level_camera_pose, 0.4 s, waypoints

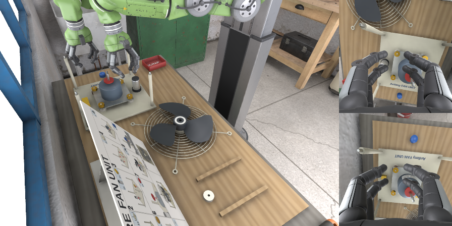R -351 451 787, -10 99 13, 83 0 56, 34, tips 18 -25 147, 18 25 147, -18 24 146, -18 -25 147. L -166 451 705, 16 98 -11, -82 7 -57, 34, tips 19 25 146, 18 -25 147, -18 -25 147, -18 25 147. Base. Camera 630, 0 69 72, 100 -1 0
R412613447490599513583500556034t500500500i500500500m500500500r500500500 L459613426516598489418507443034t500500500i500500500m500500500r500500500 B500500500

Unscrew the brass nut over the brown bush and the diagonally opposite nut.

R413613445490599514583500556034t500501500 L460613424515598490418507443034m500499500 B500502501
